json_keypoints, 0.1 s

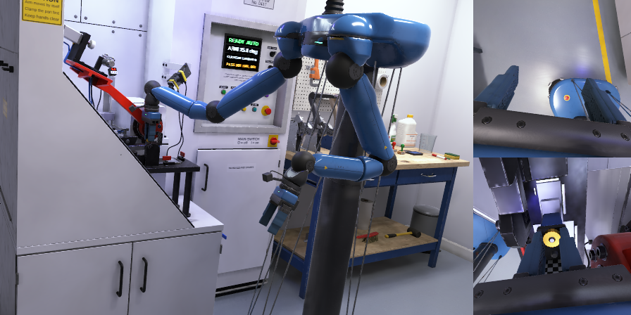R 549 -580 1064, -1 0 -100, 31 -95 0, 24. L 273 241 965, 42 6 -90, -12 -99 -12, 94. Base. Camera 823 1468 1457, -32 -92 -21, -95 30 11
{"right": {"points": [549.9, -580.4, 1184.1, 541.9, -559.3, 1064.2, 555.8, -601.5, 1064.1]}, "left": {"points": [221.8, 233.9, 1073.3, 266.0, 185.1, 957.9, 279.3, 297.5, 971.8]}, "base": [0.0, 0.0, 0.000]}

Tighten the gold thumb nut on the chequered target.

{"right": {"points": [549.6, -579.4, 1183.9, 546.0, -552.8, 1063.8, 552.7, -606.7, 1063.9]}, "left": {"points": [221.9, 234.1, 1073.0, 266.0, 185.3, 957.6, 279.3, 297.6, 971.4]}, "base": [-0.1, -0.1, 0.000]}
